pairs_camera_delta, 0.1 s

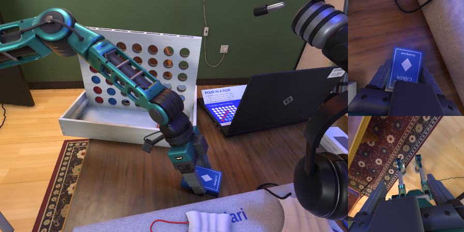R -431 117 220, -6 81 58, -58 44 -68, 94. L 70 151 543, 42 81 40, -30 54 -78, 65. Camera 454, 6 -81 -58

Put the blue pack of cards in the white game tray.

R: position x=+0 y=+0 z=+0 | L: position x=+1 y=-9 z=-7 grip=-10
